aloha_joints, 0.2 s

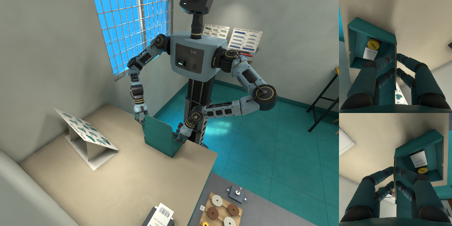R joints 32 46 -59 111 50 -63 -102, 445 -108 977, 26 35 -90, -90 42 -10, 0, tips 19 -8 130, 19 6 130, -19 7 131, -19 -6 131. L joints 72 62 -108 121 49 -44 -71, 417 160 979, 32 -29 -90, 82 57 10, 0, tips 19 7 131, 19 -6 131, -19 -7 131, -19 7 130. Torso joints 880. Base. Camera 900 484 1711, -58 -47 -67, -63 78 0
[1.253, 1.080, -1.884, 2.114, 0.852, -0.762, -1.248, 0.00, 0.019, 0.007, 0.131, 0.019, -0.006, 0.131, -0.019, -0.007, 0.131, -0.019, 0.007, 0.130, 0.558, 0.811, -1.023, 1.945, 0.874, -1.106, -1.778, 0.00, 0.019, -0.008, 0.130, 0.019, 0.006, 0.130, -0.019, 0.007, 0.131, -0.019, -0.006, 0.131, 0.880, 0.000, 0.000, 0.000]

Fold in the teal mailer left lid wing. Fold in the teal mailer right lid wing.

[1.094, 1.067, -1.816, 2.216, 0.467, -0.905, -0.726, 0.00, 0.019, -0.010, 0.122, 0.019, 0.019, 0.116, -0.019, 0.016, 0.117, -0.019, -0.015, 0.117, 0.421, 0.813, -1.000, 2.064, 0.577, -1.089, -1.377, 0.00, 0.019, 0.008, 0.122, 0.019, -0.016, 0.117, -0.019, -0.018, 0.116, -0.019, 0.017, 0.116, 0.880, 0.000, 0.000, 0.000]
